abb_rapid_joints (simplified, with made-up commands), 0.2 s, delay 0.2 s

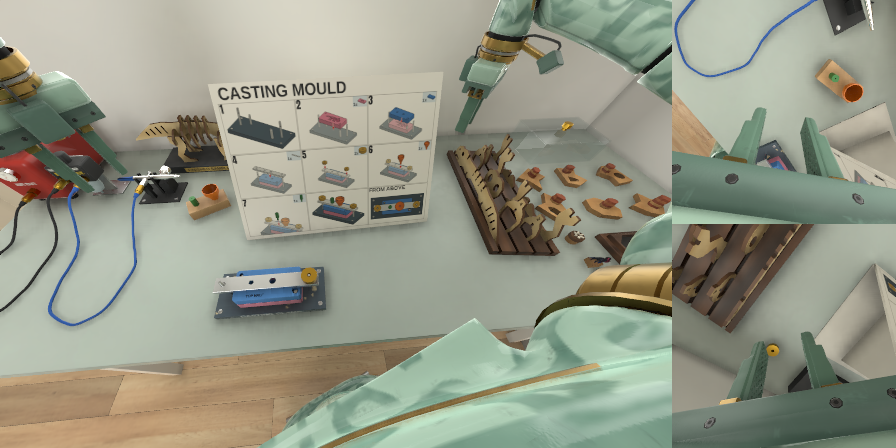R joints 128 73 -105 85 -126 123 -57, 501 -501 164, -1 1 -100, -45 90 1, 36. L joints 108 30 -73 80 144 -141 -46, 588 180 199, 0 0 -100, 48 -88 0, 38. Torso joints 208. Base. Camera 192 -32 431, 54 -26 -81, -43 -90 0
T_ROB_R: MoveAbsJ [128.3,73.1,-104.8,85.4,-126.2,123.3,-57.3], v10, fine, tool0;
T_ROB_R: g_MoveTo 36.3;
T_ROB_L: MoveAbsJ [108.3,29.7,-73.0,79.8,144.3,-140.6,-46.3], v10, fine, tool0;
T_ROB_L: g_MoveTo 38.0;
Set_torso [207.8];
Set_base [0.0,0.0,0.0];

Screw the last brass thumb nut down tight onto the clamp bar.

T_ROB_R: MoveAbsJ [116.2,59.5,-105.9,63.3,-116.4,106.9,-96.7], v500, fine, tool0;
T_ROB_L: MoveAbsJ [108.3,29.7,-73.0,79.8,144.4,-140.6,-46.3], v10, fine, tool0;
